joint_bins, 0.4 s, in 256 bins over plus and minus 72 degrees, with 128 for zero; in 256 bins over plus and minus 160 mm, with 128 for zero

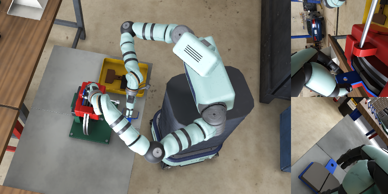R joints 72 51 -69 126 67 -64 49, 426 -13 50, 2 3 -100, 45 89 4, 58, tips 13 4 105, 18 75 105, 4 75 105. L joints 100 41 -50 77 120 -69 -52, 642 -28 319, 61 -27 -75, 39 92 -3, 11, tips 12 -23 105, 12 -56 105, 5 -38 53. Torso joints 140. Base. Camera 622 639 1628, -17 -41 -90, -97 24 7

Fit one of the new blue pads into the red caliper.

128 128 128 128 128 128 128 184 128 128 128 128 128 128 128 128 128 125 128 128 130 125 130 127 0 127 142 133 126 115 133 128 128 128 128 128 128 128
